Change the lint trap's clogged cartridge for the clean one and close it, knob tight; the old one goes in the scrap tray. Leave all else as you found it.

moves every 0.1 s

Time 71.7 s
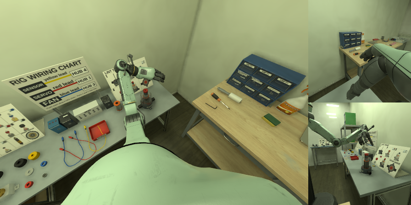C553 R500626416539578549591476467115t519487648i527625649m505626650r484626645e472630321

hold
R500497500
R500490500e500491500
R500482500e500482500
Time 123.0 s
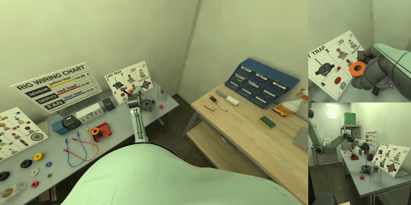C553 R454657402444569546564500577048t519519649i531585650m509588650r487551567e488659276

R536467508500505500500
R536467508500505500500
R537469507500506500500
R537476507500507500500
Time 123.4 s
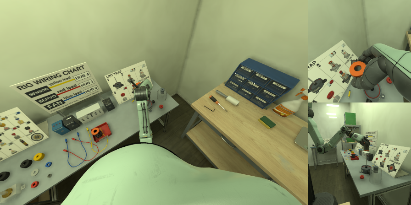C553 R473641405448569551570500571048t519519649i531585650m509588650r487551567e491656284

R528502505500507499500
R516526503500507499500
R506525501
hold
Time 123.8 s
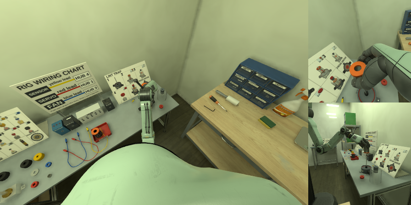C553 R481646407453570555576500565048t519519649i531585650m509588650r487551567e492657283

R500501499
hold
R500502500
R500511501
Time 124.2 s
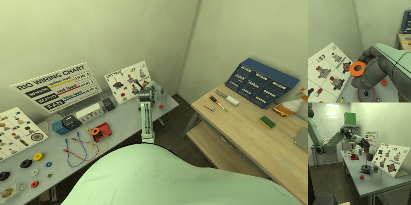C553 R481647407454570555576500565048t519519649i531585650m509588650r487551567e492657282

R500523501
R500531500
R500536500
R500541500
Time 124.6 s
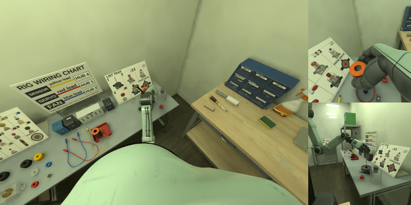C553 R481659408454570555576500565048t519519649i531585650m509588650r487551567e493659277

R500547499
R501547499
R501543499
R500531499t502513498r500501500
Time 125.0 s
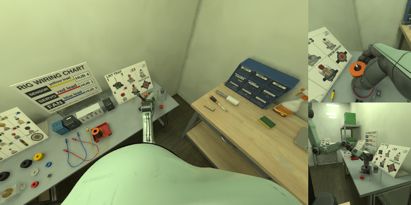C553 R482679408453570555576500565048t519519649i531585650m509588650r487551567e493661270

R500519499
R500513500
R500512500
R500507500
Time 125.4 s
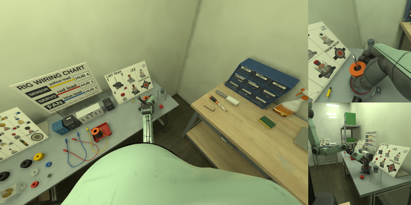C553 R482687407454570555576500565048t520520648i531586650m509588650r487552567e493661269

R500502500
hold
hold
Rt500506500i500497500m500496499
Rt499500500i499500500m500499500
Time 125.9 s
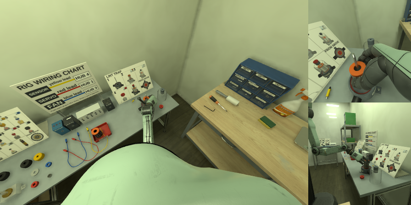C553 R482687407454570555576500565049t520519649i531586650m509588650r487552567e493661269

R500501500500499500500t500499500i500501500m500501500
hold
R500500500t500499500i500501500m500501500
R501498500500501500500i500502500m500502500
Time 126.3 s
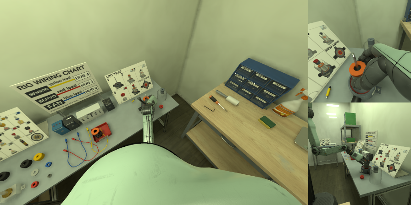C553 R482687407453570555576500565052t520517649i531587650m509590650r487552567e493661269

R502493497t500495500i500505500m500506500r500500501
R504485494t500493500i500511500m500509500r500498505
R509475490t500491500i500513500m500511500r500499506
R512465487500501500500t500490500i500513500m499511500r500499506
